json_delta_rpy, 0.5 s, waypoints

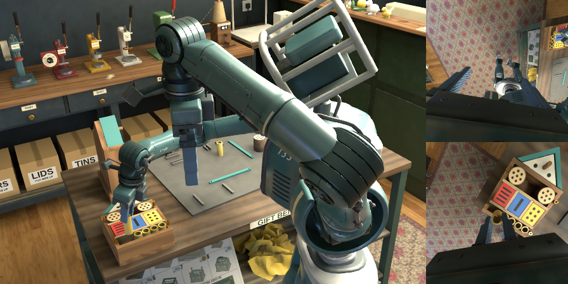R 523 -144 154, 22 -9 -97, -36 -93 1, 22. L 327 228 535, 0 0 -100, 0 -100 0, 110. Base. Camera 319 911 935, -4 -88 -48, -100 8 -5

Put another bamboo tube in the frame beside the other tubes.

{"right": {"position": {"x": 3.3, "y": 0.7, "z": -20.5}, "rotation": {"roll": 0.0, "pitch": -0.1, "yaw": 0.0}, "grip": 0.00}, "left": {"position": {"x": 0.0, "y": 0.1, "z": 0.0}}}
